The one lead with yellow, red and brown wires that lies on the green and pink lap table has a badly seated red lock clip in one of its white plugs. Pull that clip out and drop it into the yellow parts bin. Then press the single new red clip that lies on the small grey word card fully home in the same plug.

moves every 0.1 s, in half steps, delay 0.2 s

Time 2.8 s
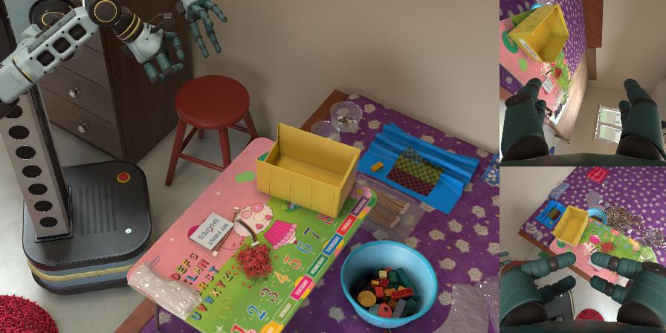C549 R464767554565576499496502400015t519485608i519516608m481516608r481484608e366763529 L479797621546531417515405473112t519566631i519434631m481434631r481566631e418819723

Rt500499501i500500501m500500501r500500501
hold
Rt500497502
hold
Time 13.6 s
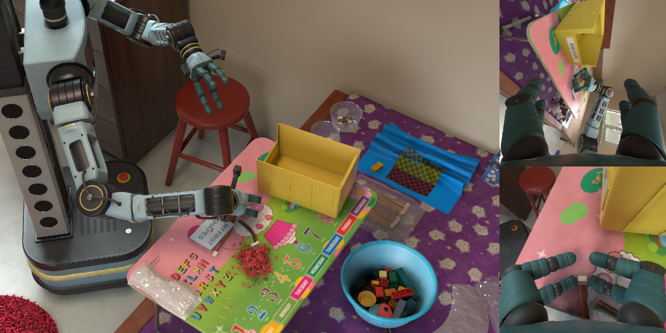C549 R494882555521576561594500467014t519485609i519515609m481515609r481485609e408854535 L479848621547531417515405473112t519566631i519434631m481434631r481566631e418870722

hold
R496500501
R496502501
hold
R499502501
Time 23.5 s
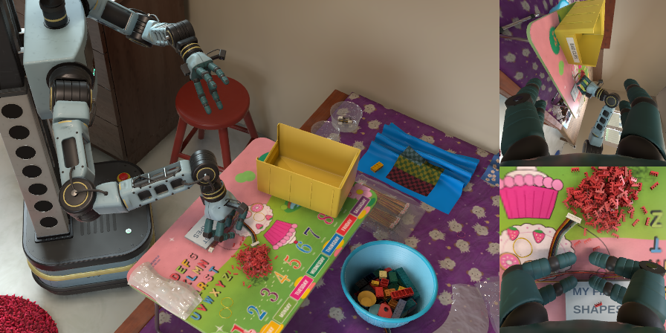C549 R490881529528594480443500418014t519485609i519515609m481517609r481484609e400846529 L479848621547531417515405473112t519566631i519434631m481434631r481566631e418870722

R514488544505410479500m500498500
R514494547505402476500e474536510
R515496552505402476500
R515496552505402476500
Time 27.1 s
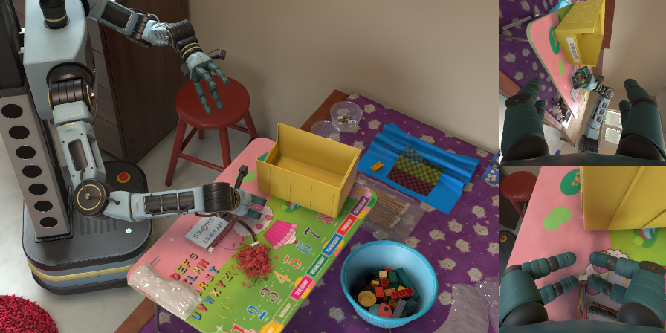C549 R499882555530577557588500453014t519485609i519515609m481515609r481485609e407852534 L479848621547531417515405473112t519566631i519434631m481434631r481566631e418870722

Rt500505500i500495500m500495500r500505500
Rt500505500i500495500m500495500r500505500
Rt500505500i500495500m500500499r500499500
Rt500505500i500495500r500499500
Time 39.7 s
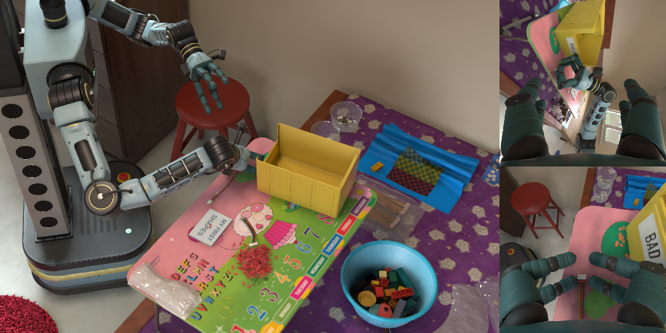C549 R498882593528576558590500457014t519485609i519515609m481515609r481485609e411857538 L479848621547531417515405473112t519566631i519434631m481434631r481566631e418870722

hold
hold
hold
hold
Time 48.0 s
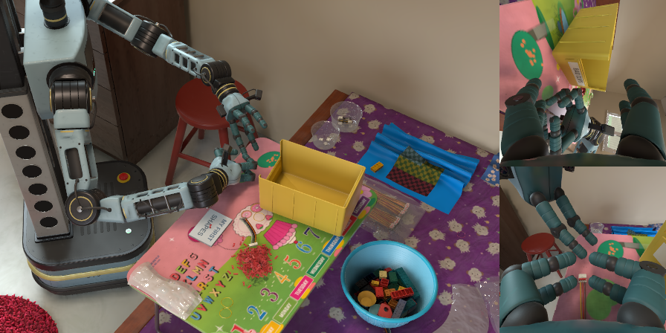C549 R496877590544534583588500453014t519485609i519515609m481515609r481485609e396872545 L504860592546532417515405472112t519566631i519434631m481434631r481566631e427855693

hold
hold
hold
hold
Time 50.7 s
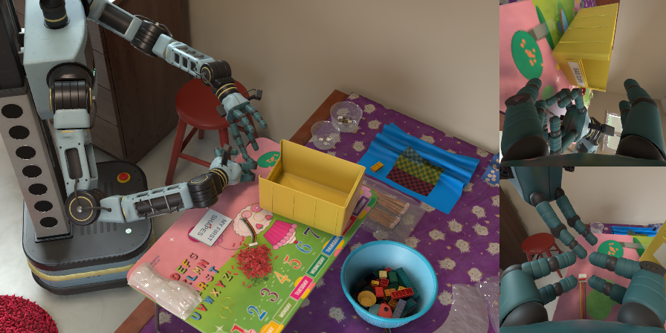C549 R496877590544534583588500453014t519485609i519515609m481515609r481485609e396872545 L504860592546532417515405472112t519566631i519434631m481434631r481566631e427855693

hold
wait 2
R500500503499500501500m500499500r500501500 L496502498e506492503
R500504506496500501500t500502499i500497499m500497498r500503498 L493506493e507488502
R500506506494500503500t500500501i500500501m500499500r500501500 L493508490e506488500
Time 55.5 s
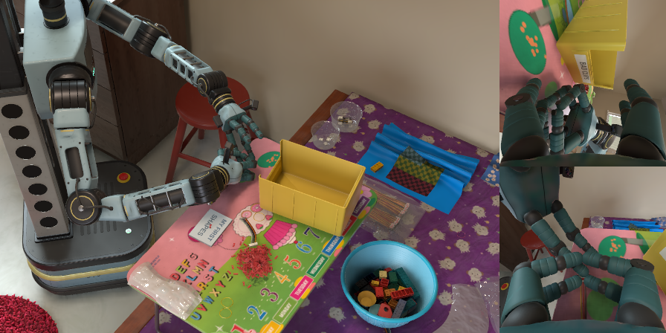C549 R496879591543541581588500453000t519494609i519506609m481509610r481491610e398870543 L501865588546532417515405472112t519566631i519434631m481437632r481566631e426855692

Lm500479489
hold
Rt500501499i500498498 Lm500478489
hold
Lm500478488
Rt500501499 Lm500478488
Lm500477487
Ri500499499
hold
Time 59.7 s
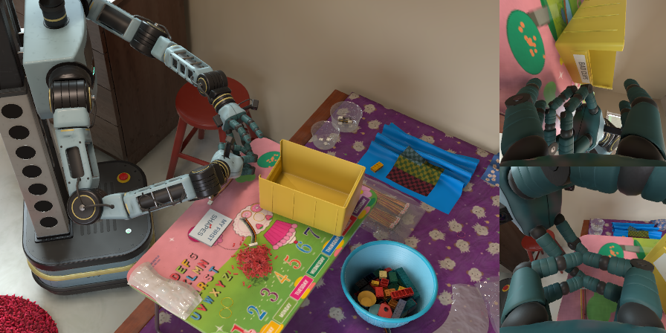C549 R497875592543541581588500453000t519494609i519507609m481507609r481494609e399869543 L501865588546531417515405473112t519566631i519434631m481434631r481566631e426855692

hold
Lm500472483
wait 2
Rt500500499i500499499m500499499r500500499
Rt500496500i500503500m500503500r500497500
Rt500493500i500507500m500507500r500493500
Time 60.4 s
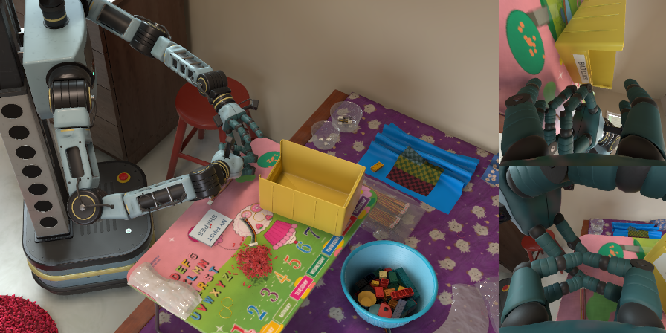C549 R497875592543541581588500453000t519494609i519507609m481507609r481494609e399869543 L501865588546531417515405473112t519566631i519434631m481434631r481566631e427855692

Rt500492501i500508501m500508500r500492501
Rm500506500
Rt500498500m500503500r500497500
Ri500501500r500499500
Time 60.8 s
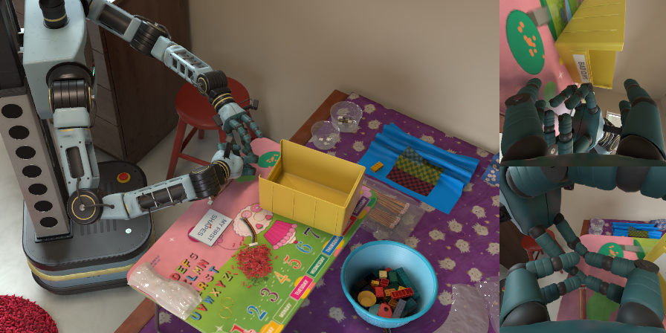C549 R497875592543541581588500453010t519486609i519513609m481513609r481488609e399869543 L501865588546531417515405473112t519566631i519434631m481434631r481566631e427855692

Rt500501500
hold
hold
hold
hold
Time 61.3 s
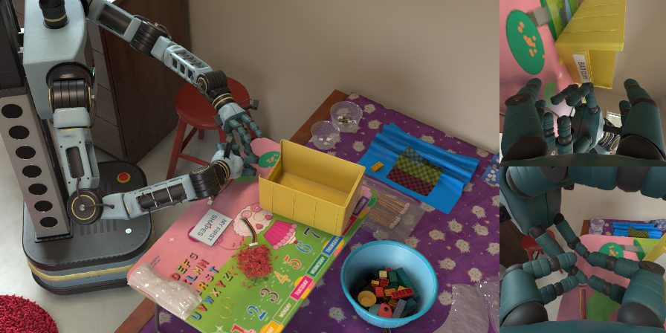C549 R497875592543541581588500453012t519486609i519515609m481515609r481486609e399869543 L501865588546531417515405473112t519566631i519434631m481434631r481566631e427855692

hold
R500504500
R499510499
R499516499
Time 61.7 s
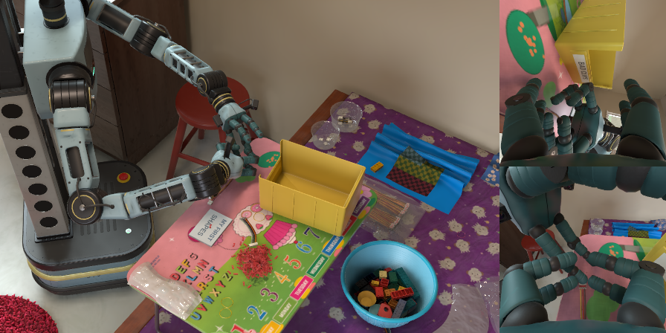C549 R497875592543541581588500453012t519486609i519515609m481515609r481486609e399869543 L501865588546531417515405473112t519566631i519434631m481434631r481566631e427855692

R496516498 Lm500473483
R497516497
R499516499 Lm500473484
hold
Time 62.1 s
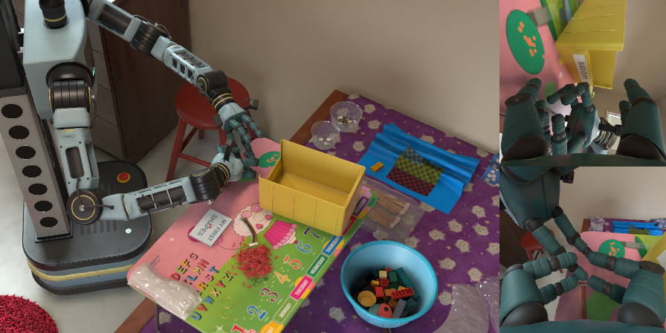C549 R497878591543541581588500453012t519486609i519515609m481515609r481486609e398870543 L501865588546531417515405473112t519566631i519434631m481434631r481566631e427855692

R499506501
hold
hold
hold
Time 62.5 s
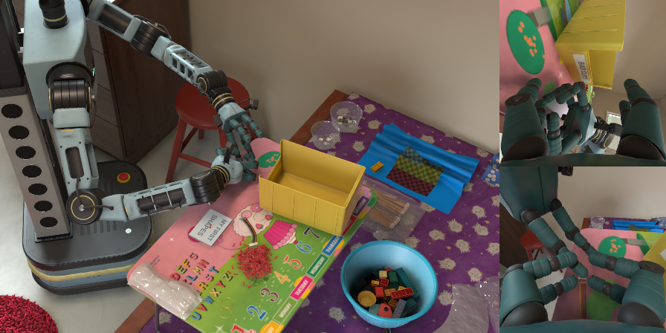C549 R497879591543541581588500453012t519486609i519515609m481515609r481486609e398871544 L501865588546531417515405473112t519566631i519434631m481434632r481566631e427855692

hold
Lm500473482
Lm500473482
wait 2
Lm500473482
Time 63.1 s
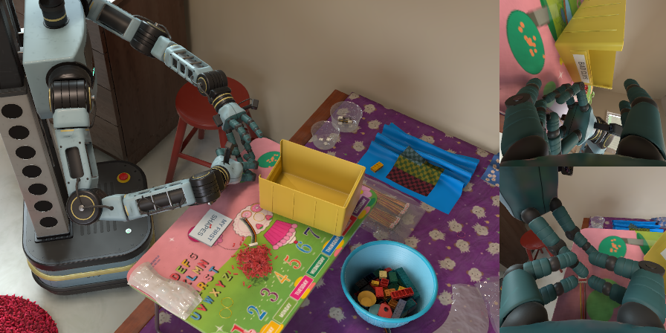C549 R497879591543541581588500453012t519486609i519515609m481515609r481486609e398871544 L501865588546532417515405472112t519566631i519434631m481434632r481566631e427855692

hold
hold
L497510503
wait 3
Lm500473483
hold
hold
Lm500472484
hold
hold
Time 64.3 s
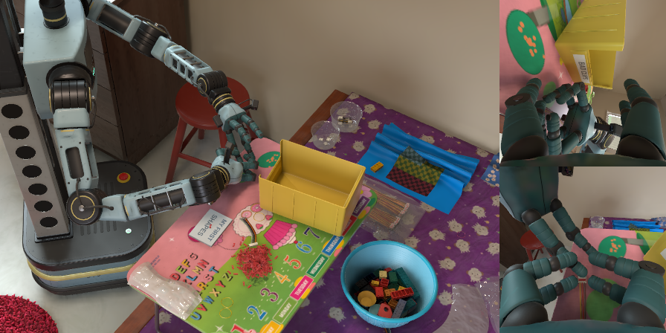C549 R497879591543541581588500453012t519486609i519515609m481515609r481486609e398871544 L501865588546531417515405473112t519566631i519434631m481434630r481566631e426855692

hold
hold
hold
hold
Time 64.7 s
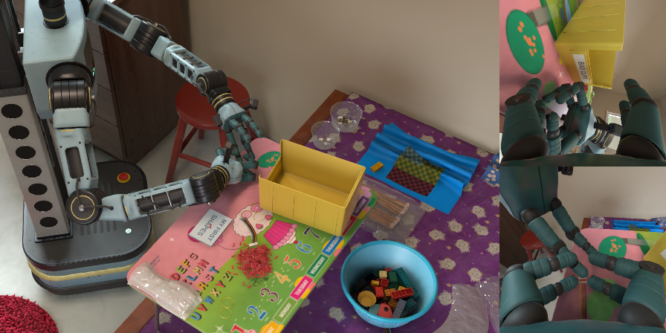C549 R496879591543541581588500453012t519486609i519515609m481515609r481486609e398871544 L501865588546531417515405473112t519566631i519434631m481434632r481566631e427855692

hold
hold
Lm500474482
hold
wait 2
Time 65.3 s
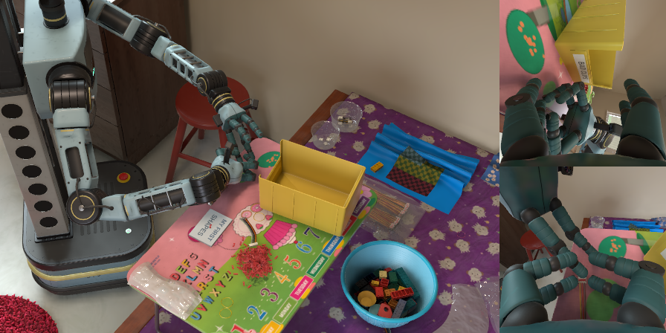C549 R497879591543541581588500453012t519486609i519515609m481515609r481486609e398871544 L501865588546532417515405472112t519566631i519434631m481433632r481566631e427855692

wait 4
Lm500475485
hold
hold
Lm500476485
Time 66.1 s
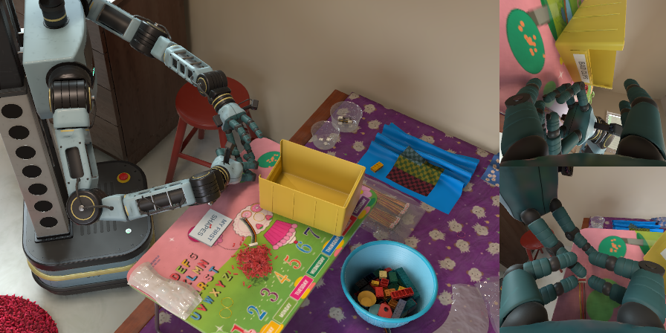C549 R497879591543541581588500453012t519486609i519515609m481515609r481486609e398871544 L501865588546532417516405473112t519566631i519434631m481433630r481566631e426855692

Lm500476486
hold
Lm500477486
hold
Lm500477485
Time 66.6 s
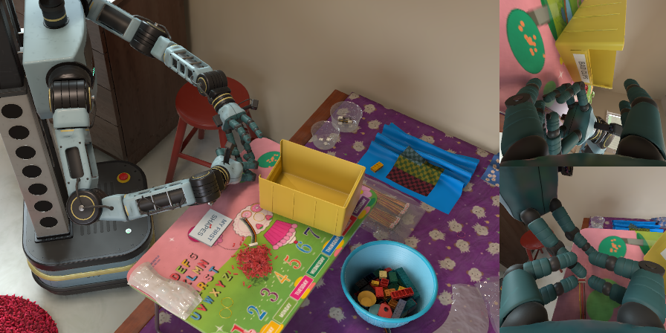C549 R496879591543541581588500453012t519486609i519515609m481515609r481486609e398871544 L501865588546532417516405472112t519566631i519434631m481432631r481566631e427855692

hold
Lm500477486
hold
hold
R499498499500502500500
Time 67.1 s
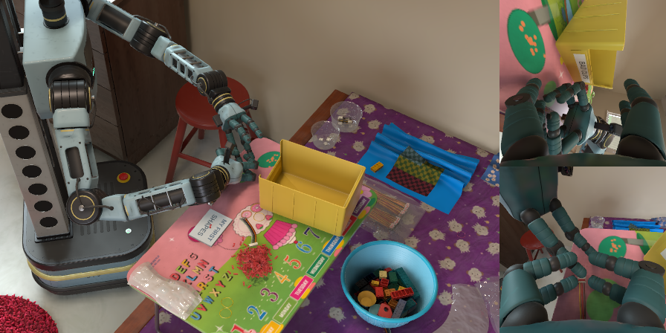C549 R497879591543541581588500453012t519486609i519515609m481515609r481486609e398871544 L501865588546532417516405472112t519566631i519434631m481433631r481566631e427855692

R499498499500506500500
Lm500478487
R499500501500504500500
hold
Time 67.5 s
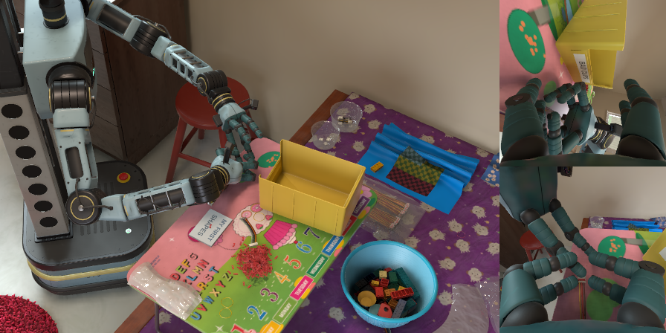C549 R497879591544541580588500452012t519486609i519515609m481515609r481486609e397871544 L501865588546532417516405472112t519566631i519434631m481433631r481566631e427855692

hold
hold
Rt500505500i500495500m500495500r500505500
hold
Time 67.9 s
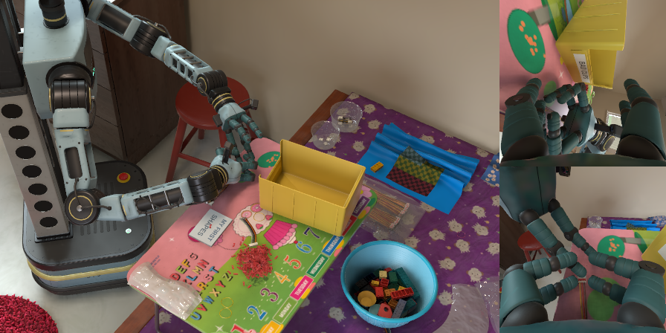C549 R496879591545541579587500450012t519486609i519515609m481515609r481486609e397871544 L501865588546532417516405472112t519566631i519434631m481433631r481566631e427855692

Rt500505500i500495500m500495500r500505500
Rt500505500i500495500m500495500r500505500
Rt500505500i500495500m500495500r500506499
Ri500495500m500495500r500506499
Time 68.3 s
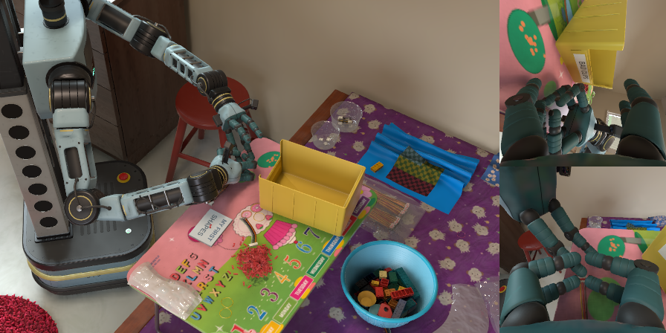C549 R496879591545541579587500450001t519492609i519509609m481509609r481489610e396871544 L501865588546532417516405472112t519566631i519434631m481433631r481566631e427855692

R501498501t500501500i500498500m500499500r500504499 Lm500479488
Rt500501498i500498497m500497497r500504496
Rt500501498i500498497r500504496
hold
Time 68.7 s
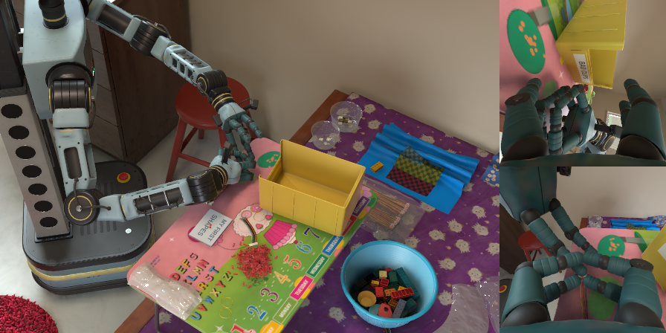C549 R496879591545541579587500450000t519494610i519507610m481508610r481490611e396871544 L501865588546532417516405472112t519566631i519434631m481434631r481566631e427855692

hold
hold
hold
hold
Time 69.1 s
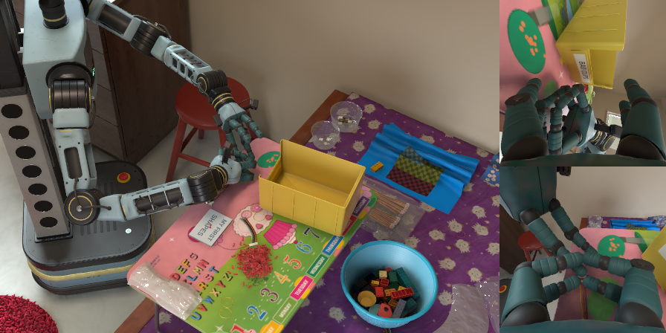C549 R496879591545541579587500450000t519494609i519507609m481508609r481490610e396871544 L501865588546532417516405472112t519566631i519434631m481434631r481566631e427855692

hold
hold
hold
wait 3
R501482504
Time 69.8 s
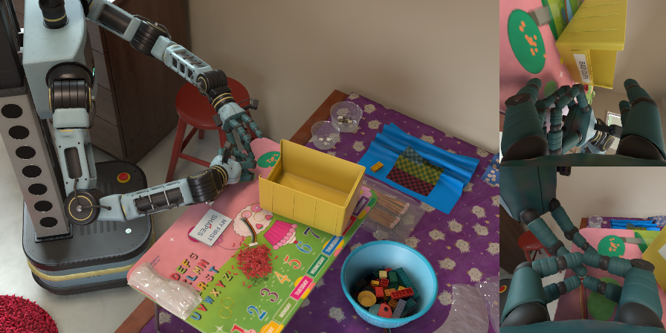C549 R496879591545541579587500450000t519494609i519507609m481508609r481490610e397871544 L501865588546532417516405472112t519566631i519434631m481434631r481566631e427855692

R504466507
R504466507
hold
Rm500499500
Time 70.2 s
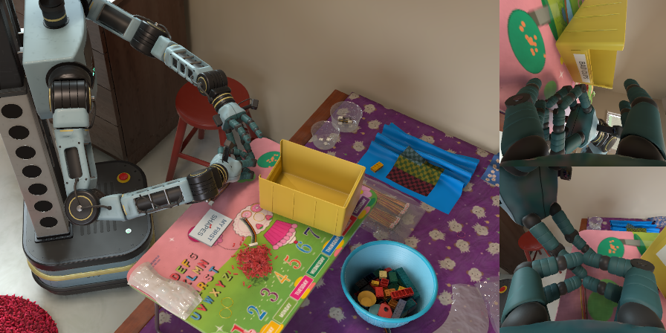C549 R497876591545541579587500450000t519494609i519507609m481506608r481492608e398870543 L501865588546532417516405472112t519566631i519434631m481434631r481566631e427855692

hold
Ri500499499
hold
hold
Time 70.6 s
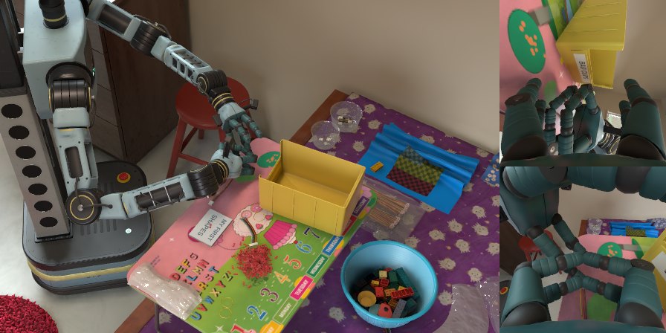C549 R497875592545541579587500450000t519494609i519507609m481506608r481492608e398870543 L501865588546532417516405472112t519566631i519434631m481434631r481566631e427855692

hold
hold
L499490501
Rt500498500i500501499m500501500r500499500 L500472503
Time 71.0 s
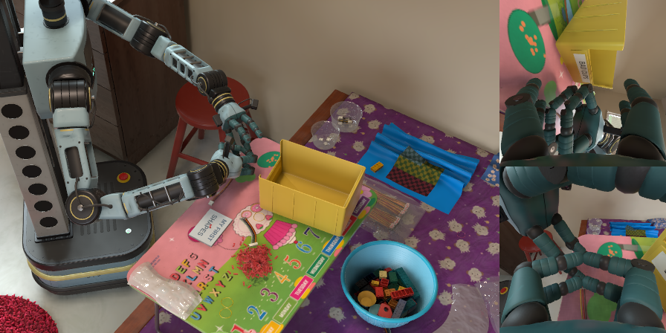C549 R497875592545541579587500450000t519494609i519507609m481506608r481492608e398870543 L501865588546532417516405472112t519566631i519434631m481434631r481566631e427855692

R499502499t500494500i500505500m500505501r500496501 L498470504499504499500
R494504497t500491500i500507500m500508501r500494501 L498480510497508497500m500487492
R493506495t500493501r500494501 L497492511494512497500m500507504
R493508495 L497496511494512497500m500517510
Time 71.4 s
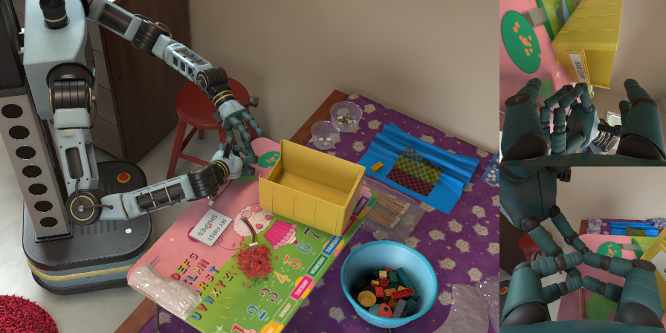C549 R497875591545541579587500450003t519491609i519510608m481508609r481491608e398870543 L501862588545532417516405472112t519566631i519434631m481416621r481566631e428853693

R494508497t500499500 L498498510494514497500m500518510
R494508497 L498498510494512497500m500513506
Lm500507503
L497498506497504500500
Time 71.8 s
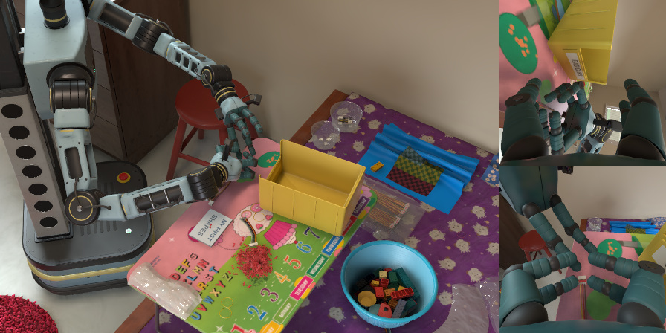C549 R496876590545541579587500450013t519485609i519514609m481514609r481486609e397870543 L501861589540529413512404473112t519566631i519434631m481427628r481566631e428854693

hold
hold
hold
R499502501 L495508494501496499500
